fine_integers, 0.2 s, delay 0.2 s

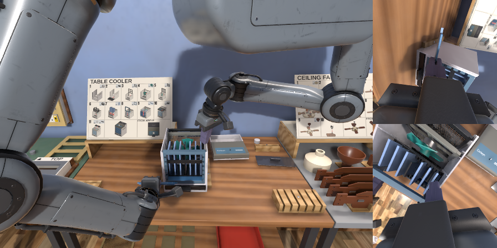R 305 -24 205, 24 9 -97, 36 -93 0, 0. L 265 181 93, 82 -35 -44, 41 -18 90, 3. Base. Camera -309 277 608, 84 -32 -44, -36 -93 -3
30523,-2422,20512,-30159,-5676,-3997,0,26478,18055,9297,17660,11559,7220,290,0,0,0

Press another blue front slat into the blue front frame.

30437,-2535,19818,-30155,-5654,-3966,0,23997,10845,8379,15105,9971,8484,0,-6,-3,0
